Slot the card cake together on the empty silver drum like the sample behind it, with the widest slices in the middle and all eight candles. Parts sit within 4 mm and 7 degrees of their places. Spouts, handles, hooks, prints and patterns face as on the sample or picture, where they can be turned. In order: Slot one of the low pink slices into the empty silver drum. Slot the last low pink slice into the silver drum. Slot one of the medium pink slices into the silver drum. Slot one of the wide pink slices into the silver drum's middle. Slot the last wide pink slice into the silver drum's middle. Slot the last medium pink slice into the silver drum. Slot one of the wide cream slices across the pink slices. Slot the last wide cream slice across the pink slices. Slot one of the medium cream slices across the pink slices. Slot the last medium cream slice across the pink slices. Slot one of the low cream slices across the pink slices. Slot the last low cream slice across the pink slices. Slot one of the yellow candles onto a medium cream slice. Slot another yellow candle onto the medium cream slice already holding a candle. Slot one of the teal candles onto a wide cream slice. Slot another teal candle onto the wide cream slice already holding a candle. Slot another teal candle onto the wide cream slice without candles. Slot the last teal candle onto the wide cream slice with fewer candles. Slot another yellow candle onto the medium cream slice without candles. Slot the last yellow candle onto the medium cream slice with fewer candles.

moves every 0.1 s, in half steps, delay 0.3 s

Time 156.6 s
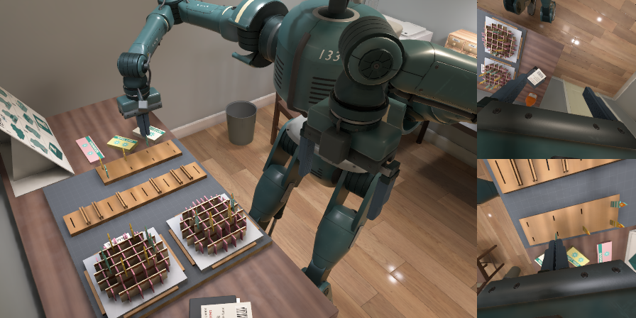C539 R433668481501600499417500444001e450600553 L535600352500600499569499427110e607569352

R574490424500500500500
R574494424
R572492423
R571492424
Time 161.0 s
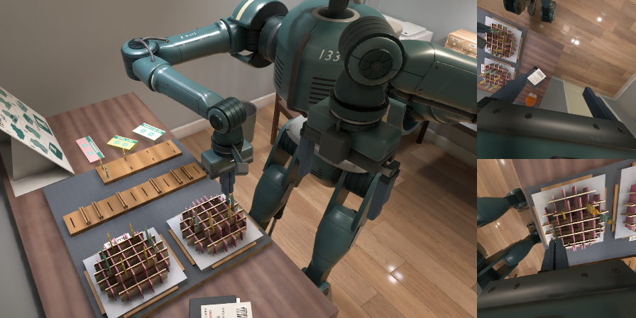C539 R494664417499600502417500444001e442603469 L535600352500600499569499427110e607569352

R500496500
R500484500
R499466502
R496442502e495464504
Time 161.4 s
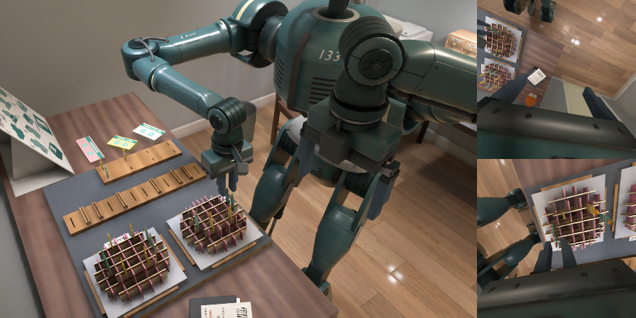C539 R494664417499600502417500444018e442603469 L535600352500600499569499427110e607569352

R490430505e495454511
R470446514
R450468522
R427492531
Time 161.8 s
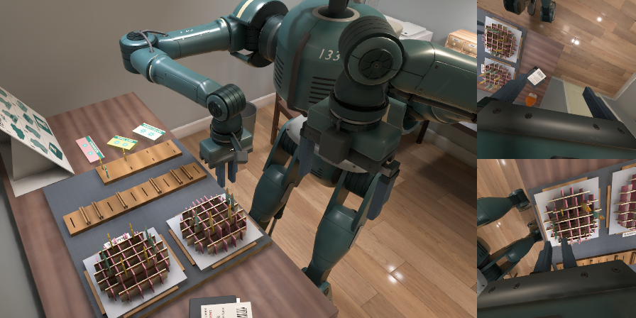C539 R493655417499600502417500444018e441599470 L535600352500600499569499427110e608569352

R410508539
R401516545
R398516546500500500500
R398516543
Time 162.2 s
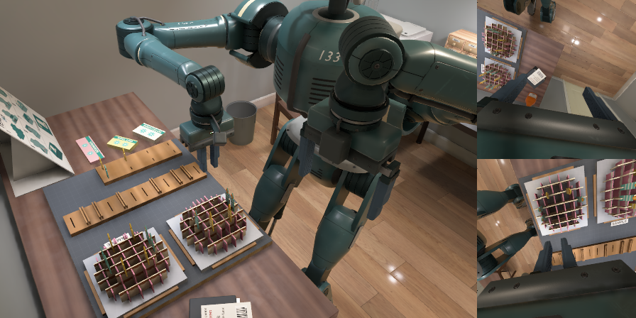C539 R481649422499600501417500444018e437595480 L535600352500600499569499427110e607569352

R399516544500500500500
R399516544
R399514544500500500500e504502567
R398516543e506500561
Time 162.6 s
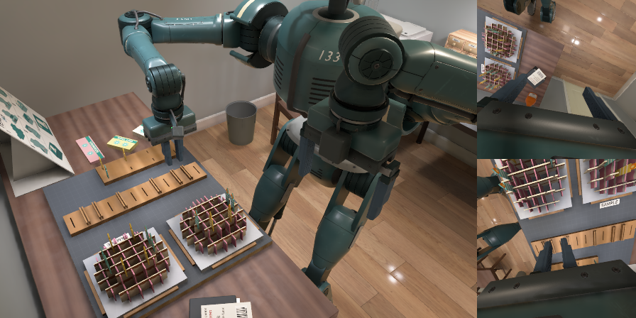C539 R459653432500600501417500444018e433598500 L535600352500600499569499427110e607569352

R401516543498500499500e508502550
R401516543
R401514543
R407514540
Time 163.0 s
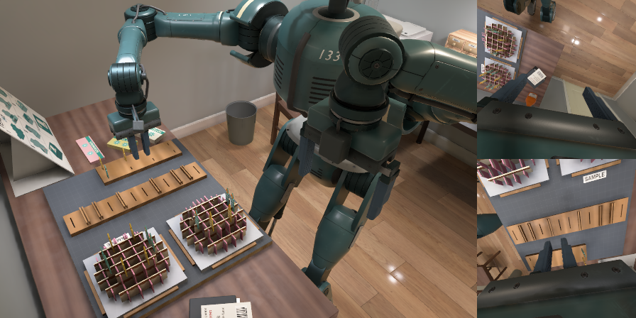C539 R436656442500600501417501444018e434599515 L535600352500600499569499427110e607569352

R417522536500500500500
R436544528
R457562518
R478568507
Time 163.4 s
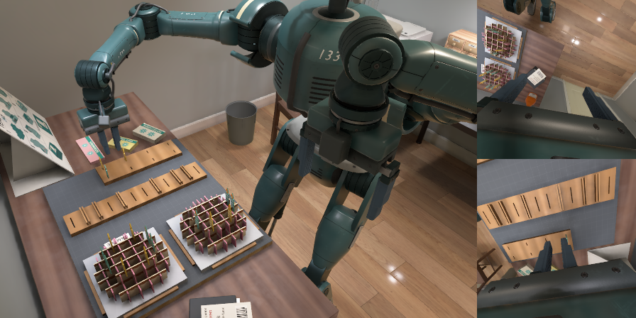C539 R415660451501600500417501444018e435600523 L535601352500600499569499427110e607569352

R494562501
R500550500
R500536500
R500518500
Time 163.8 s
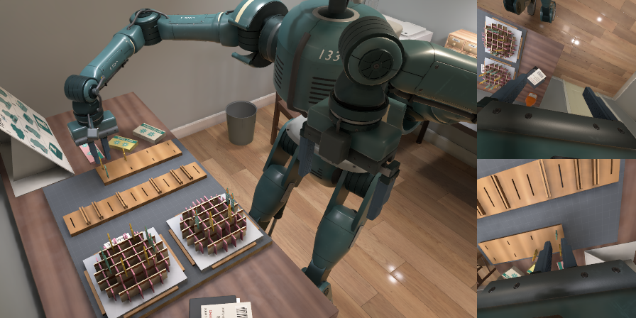C539 R407673454501600500417501444018e435604523 L535600352500600499569499427110e607569352

hold
hold
R500500500498500499481
hold
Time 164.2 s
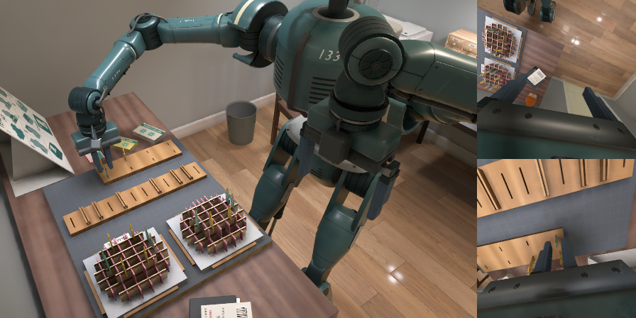C539 R407679454501600500417501444018e435607522 L535600352500600499569499427110e607569352

hold
hold
R500496500
R500482500
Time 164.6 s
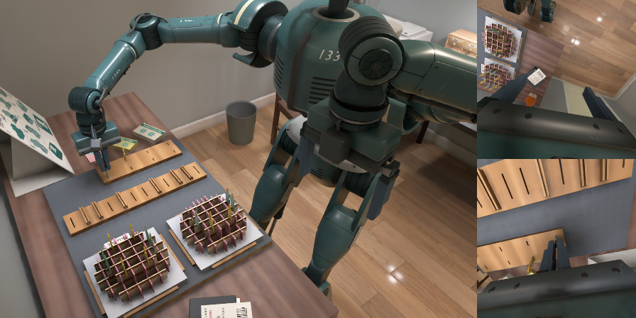C539 R407679454501600500417501444002e435607522 L535600352500600499569499427110e607569352

R503466499
R509450494
R519440486e499474502
R541444470502500501500
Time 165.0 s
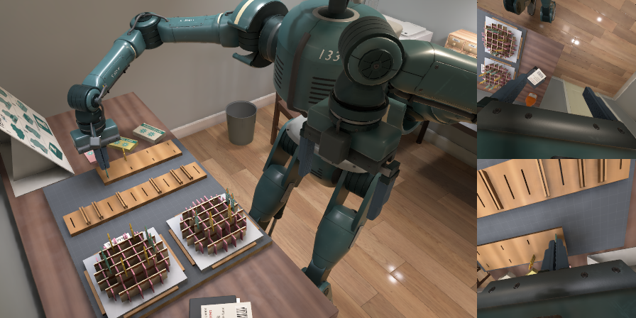C539 R407677454501600499417501444001e436606522 L535600352500600499569499427110e607569352

R562456452
R575470439
R581480434
R583488435
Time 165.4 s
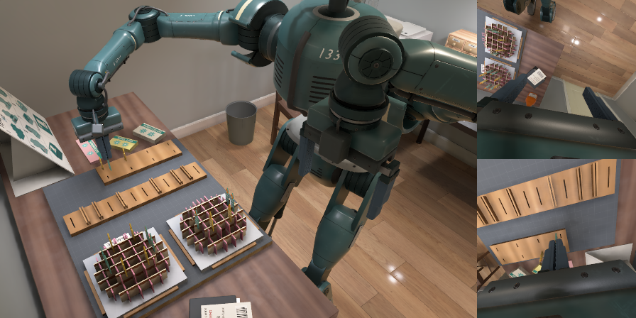C539 R414665449500600500417500444001e435602522 L535600352500600499569499427110e608569352

R586490434
R587492433e496490433
R584492433e500494426
R584490433500500500500e505498420
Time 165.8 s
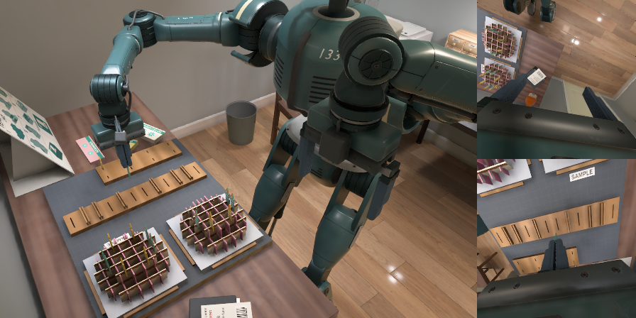C539 R432661435500600500417500444001e433601512 L535601352500600499569499427110e608569352

R586492434e510498416
R587492433
R584492433
R578496439
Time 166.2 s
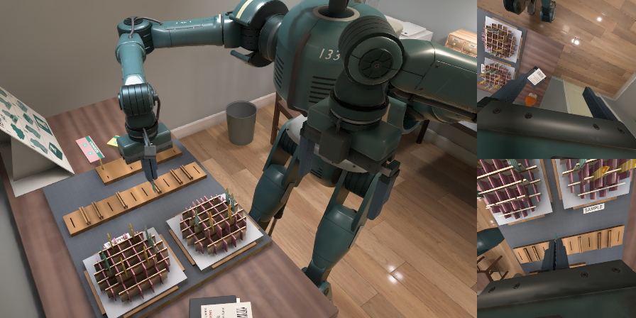C539 R451659421500600501417501444001e434600496 L535601352500600499569499427110e608569352

R568500447
R546508463
R525512480
R509510494
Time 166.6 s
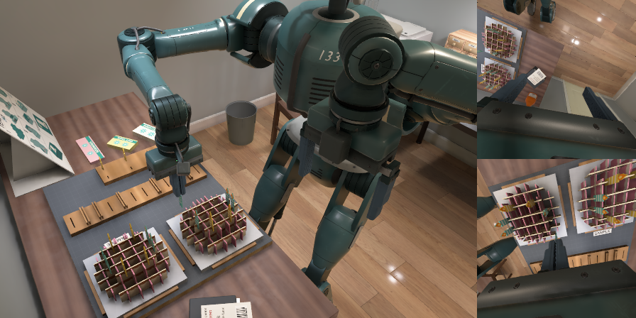C539 R469658407500600501417501444001e438600478 L535600352500600499569499427110e607569352

hold
hold
hold
R500502500502498501500
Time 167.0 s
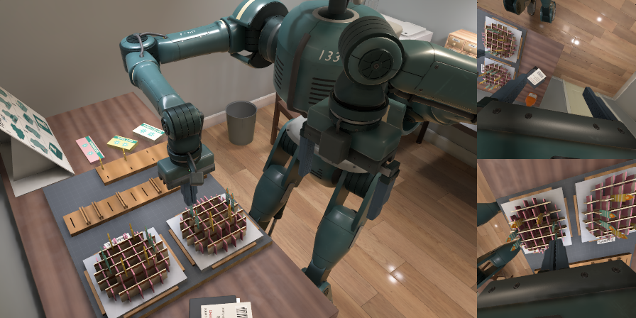C539 R473659403500600500417501444001e441601471 L535600352500600499569499427110e607569352

R501506498505498503500
R501508498505500503500
R498510499
R499512502
R500512500
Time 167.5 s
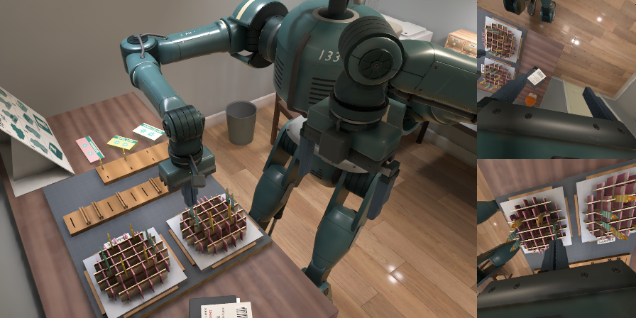C539 R474660403499600502418501443001e441601470 L535600352500600499569499427110e607569352

R500512500
R500510500
R500508500
R500506500
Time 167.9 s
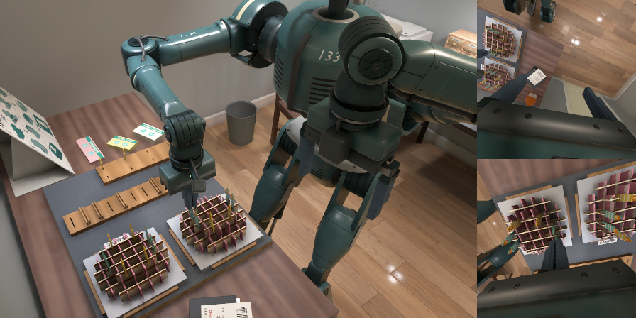C539 R473663403499600503418501443001e442602469 L535600352500600499569499427110e607569352

R500504500
hold
hold
R500500500500500500517
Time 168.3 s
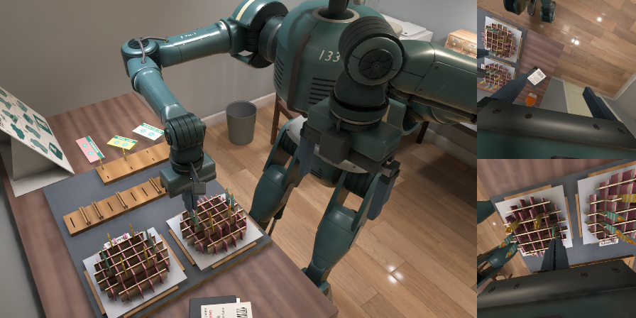C539 R473664403499600503418501443001e442603469 L535600352500600499569499427110e607569352

hold
hold
hold
hold
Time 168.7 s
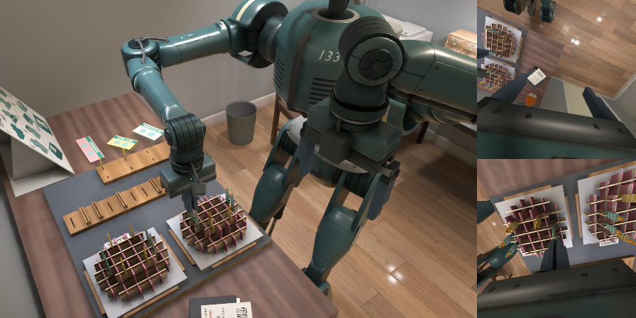C539 R473664403499600503418501443008e442603469 L535600352500600499569499427110e607569352

R500490500
R500476500
R499452502
R498432503
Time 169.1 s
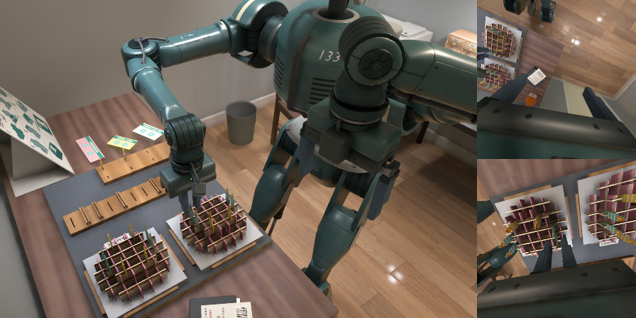C539 R473664403499600503418501443018e442603469 L535600352500600499569499427110e607569352

R490430512
R479444525
R464470544
R451498561
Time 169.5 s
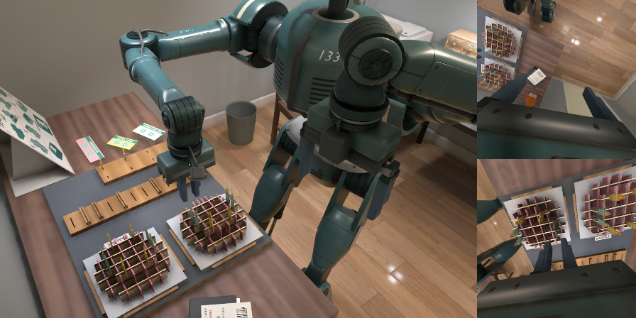C539 R473653404499600503418500443018e441599470 L535600352500600499569499427110e607569352

R439514575498500499500
R433522581
R432522582e483504603
R434522583
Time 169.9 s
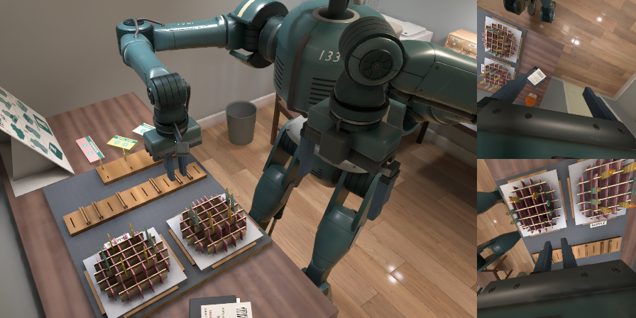C539 R464648414499600502418500443018e437596480 L535601352500600499569500427110e607569352

R434520583500500500500
R431522584
R431520584498502499500
R434520583
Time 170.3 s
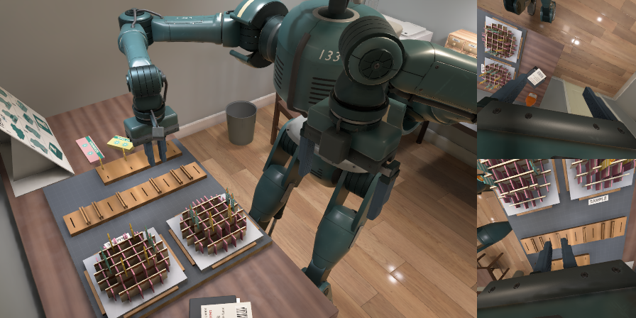C539 R450653432499600501418500443018e433597502 L535600352500600499569500427110e607569352

R432520582
R432520582501500498500
R433520581
R436520575498500499500
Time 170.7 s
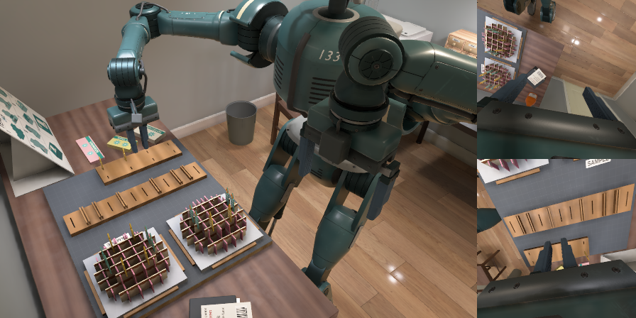C539 R435657450500600500417500444018e435600523 L535600352500600499569499427110e607569352

R447532566
R461548549
R476560530
R487562513
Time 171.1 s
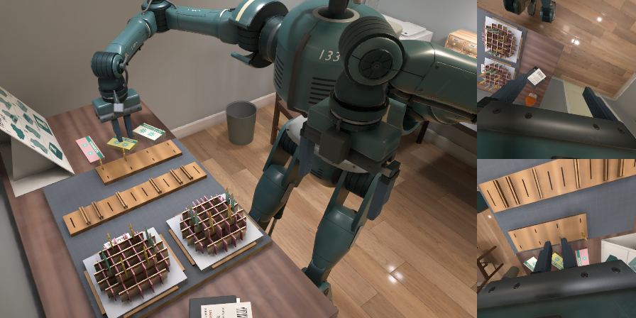C539 R420662467501600499417501444018e441601538 L535600352500600499569500427110e607569352

R496554502e495504492
R498540499
R501524498
hold
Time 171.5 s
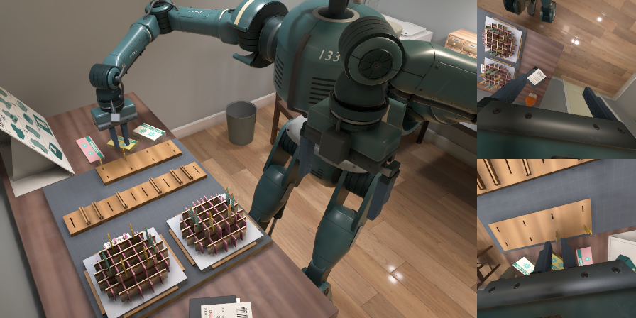C539 R416675473501600500417501444018e443603542 L535600352500600499569499427110e607569352

R500502500
hold
R500500500500500500481
hold
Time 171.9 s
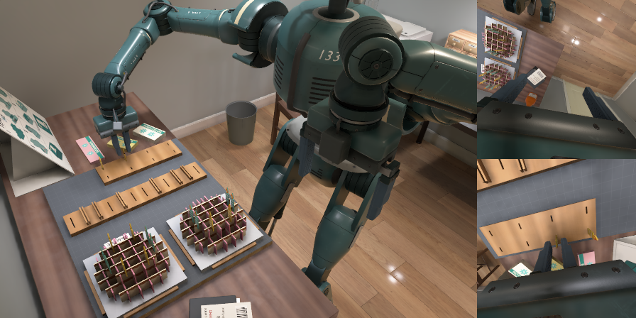C539 R416679473501600500417501444018e442604541 L535600352500600499569499427110e607569352

hold
hold
hold
hold
hold
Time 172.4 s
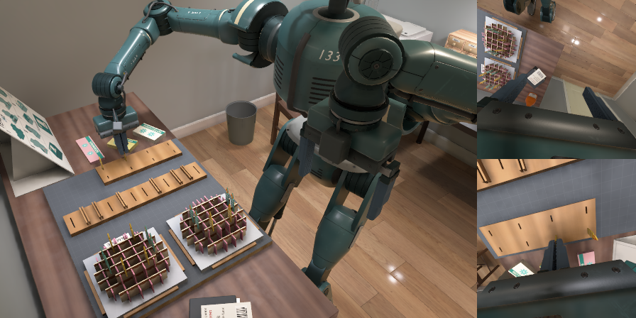C539 R416679473501600500417501444002e442604541 L535600352500600499569499427110e607569352

R500490500
R500476500
R502458497
R506444494
R521438483
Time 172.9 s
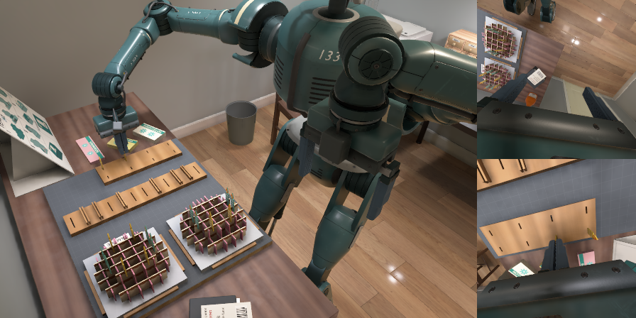C539 R416678473501600500417501444001e442603541 L535600352500600499569499427110e607569352

R542442468
R559454453
R572470444
R579482437
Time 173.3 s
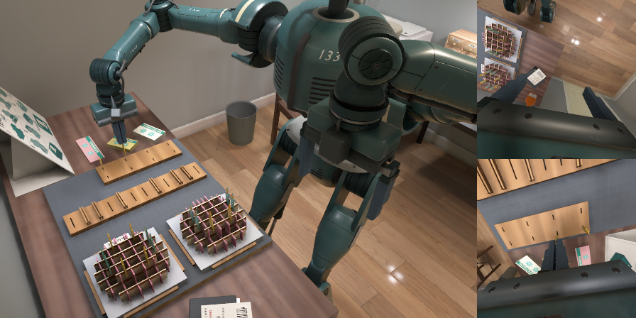C539 R418667471501600499417500444001e443601542 L535600352500600499569499427110e607569352

R580492435e476496441
R580496435
R580494435
R582494437500500500500
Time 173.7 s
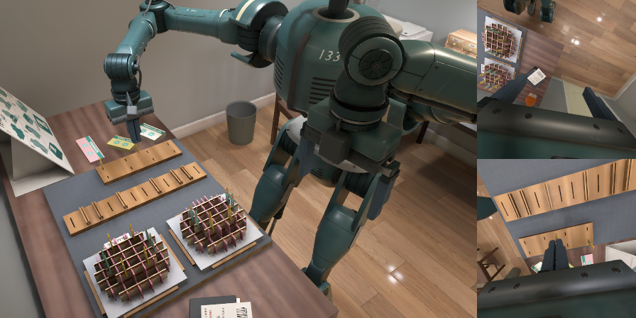C539 R433660460501600500417500444001e439601535 L535600352500600499569499427110e607569352

R582494437
R581496434
R581496434e495494401
R580496435
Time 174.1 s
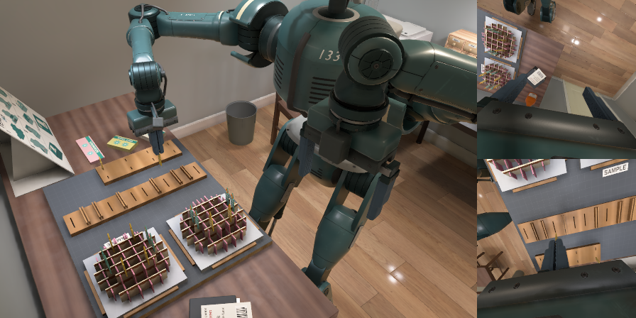C539 R451659446501600500417501444001e434601519 L535600352500600499569499427110e607569352

R580494435
R578498439
R572502444
R553506458
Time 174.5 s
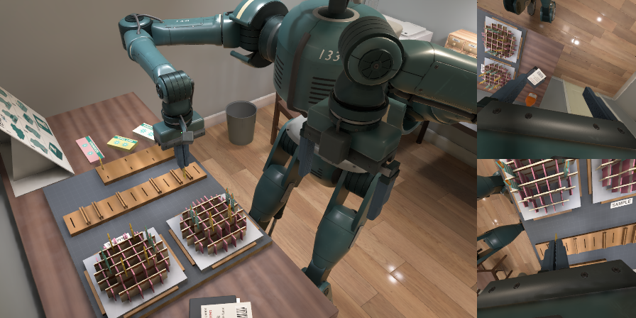C539 R468658432501600501417501444001e433600498 L535600352500600499569499427110e607569352

R531512475
R512512489
R504506498
hold
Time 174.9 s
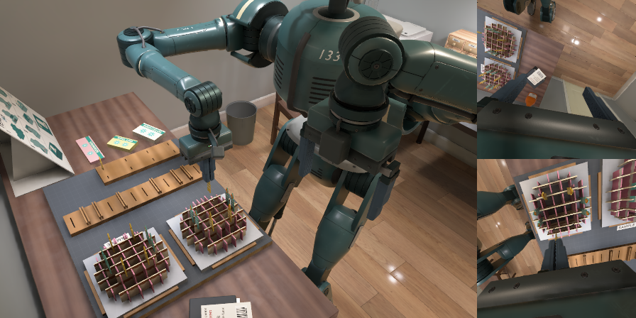C539 R484658420501600501417501444001e437601479 L535601352500600499569499427110e607569352

R500500500
hold
R499502497502500501500
R499506497503498502500
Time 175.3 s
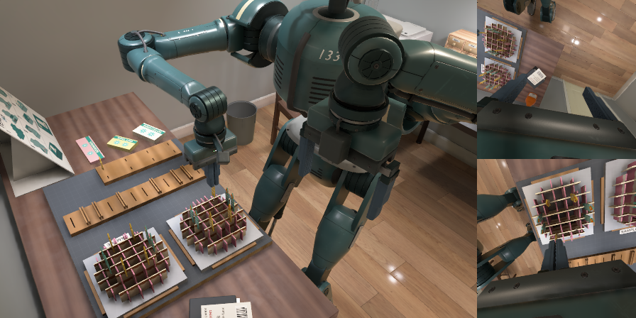C539 R485659419501600500417501444001e438602477 L535600352500600499569499427110e607569352

R499508497503498502500
R498510499
R500512500
R500512500
R500510500
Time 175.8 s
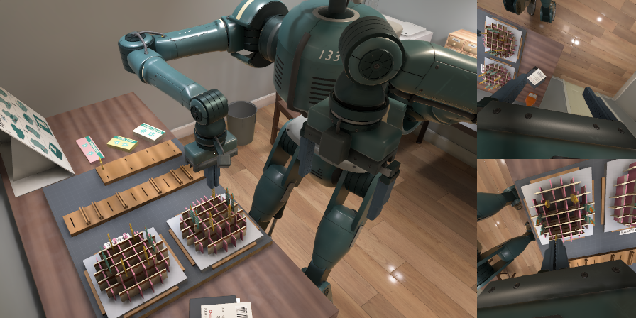C539 R485660418500600502418501443001e439602476 L535601352500600499569499427110e607569352

R500510500
R500510500
R500508500
hold
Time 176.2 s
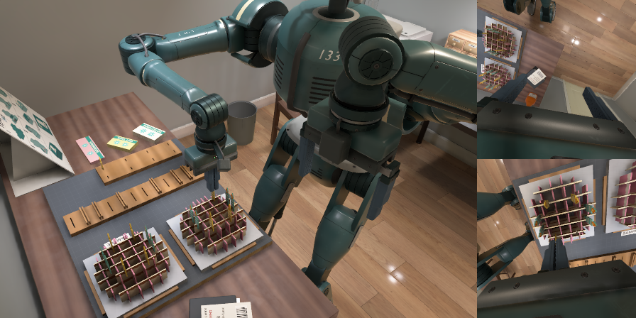C539 R485663418500600502418501443001e439604476 L535600352500600499569499427110e607569352

hold
R500500500500500500517
hold
hold
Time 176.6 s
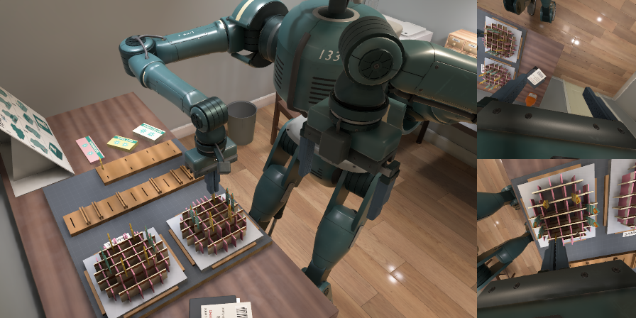C539 R485664418500600502418501443001e439604476 L535600352500600499569499427110e607569352

hold
hold
R500490500
R500474500
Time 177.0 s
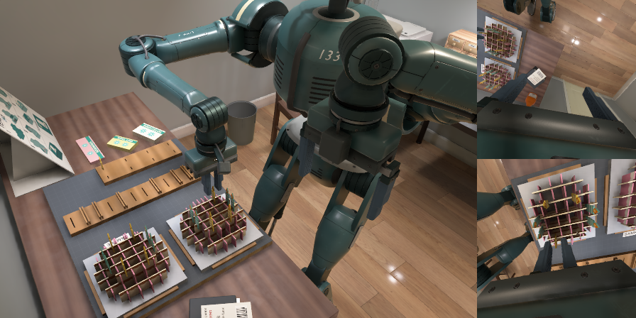C539 R485665418500600502418501443018e439604476 L535600352500600499569499427110e607569352

R499452502
R495434504
R481438511
R464458519
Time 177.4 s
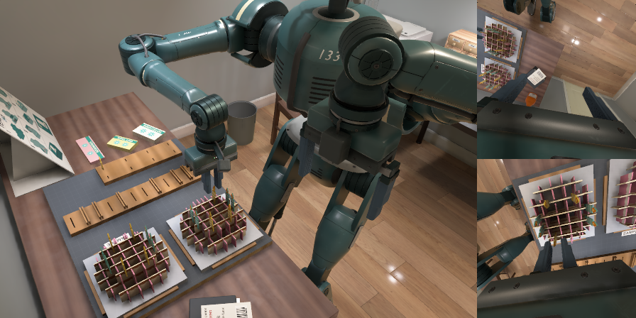C539 R485662418500600502418501443018e439603476 L535600352500600499569499427110e607569352

R441482531
R422502542
R410514551
R404518552500502500500e487504597
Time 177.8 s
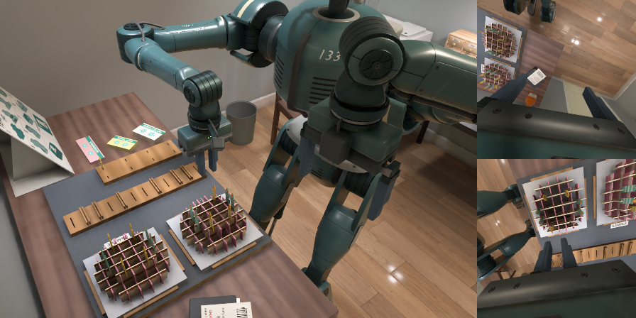C539 R481650420500600502418501443018e437597480 L535601352500600499569499427110e607569352

R404518552e493502591
R404518552498500499500
R404520552
R403518554
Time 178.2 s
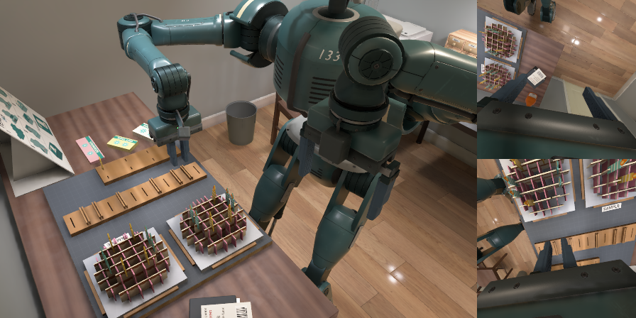C539 R462652430500600502417501444018e433598499 L535600352500600499569499427110e607569352

R404516552
R405516550
R404518552
R404518552498500499500
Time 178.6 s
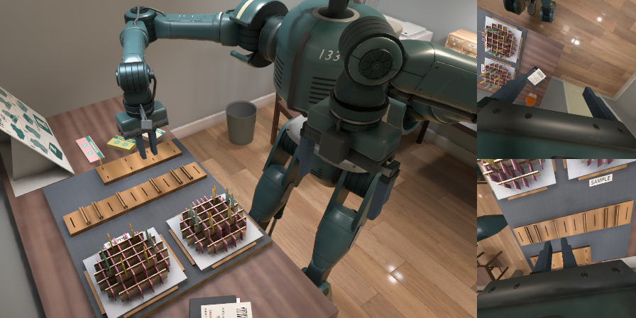C539 R441656442501600501417501444018e434600517 L535600352500600499569499427110e608569352

R405518550
R409516548
R423528541e504500512
R441546531499500502500
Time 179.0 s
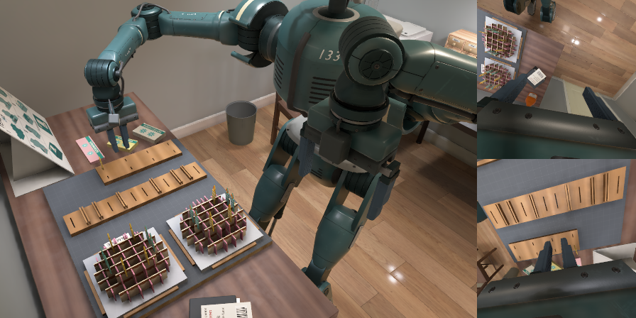C539 R420660453501600500417501444018e436601526 L535600352500600499569499427110e608569352

R465558518
R485562509
R496554502500500500500
R498542499
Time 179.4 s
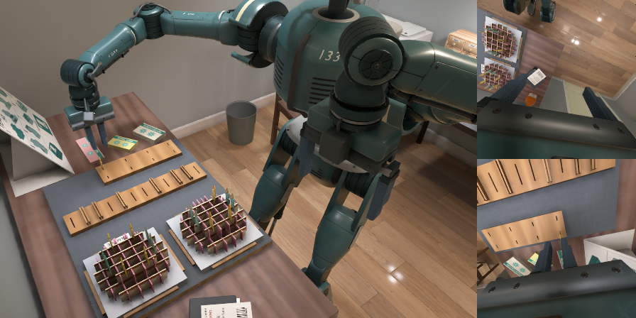C539 R403666462501600499417501444018e437602529 L535601352500600499569499427110e607569352

R501526498
hold
R500502500
hold
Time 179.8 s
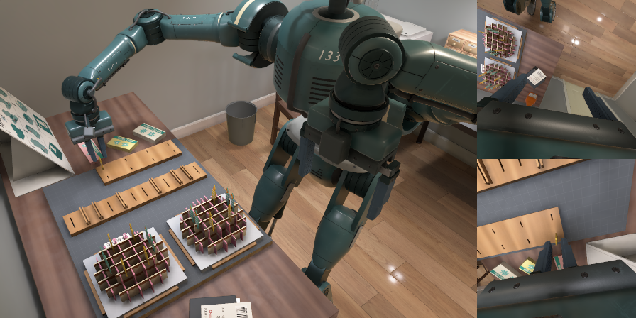C539 R401678463501600499417501444018e437606527 L535600352500600499569499427110e607569352

R500500500500500500481
hold
hold
hold
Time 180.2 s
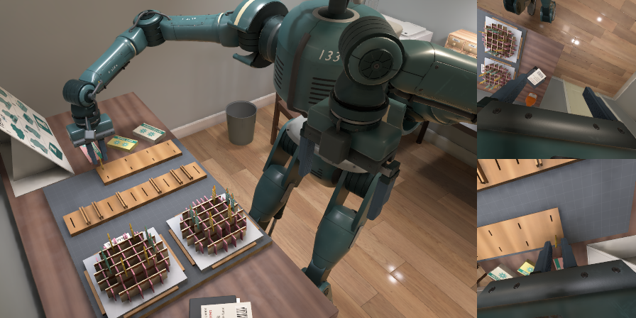C539 R401679463501600499417501444018e437606527 L535600352500600499569499427110e607569352

hold
hold
hold
R500490500
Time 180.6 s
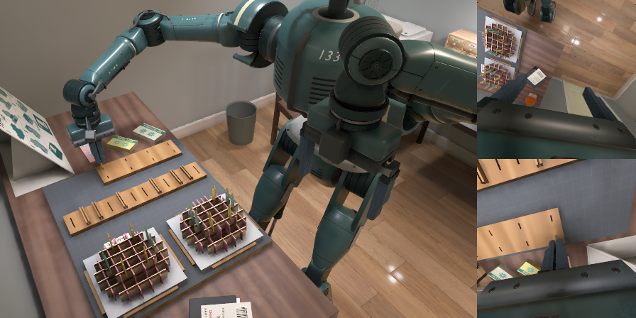C539 R401679463501600499417501444001e437606527 L535600352500600499569499427110e607569352

R500476500
R504460498
R509446494
R526442481
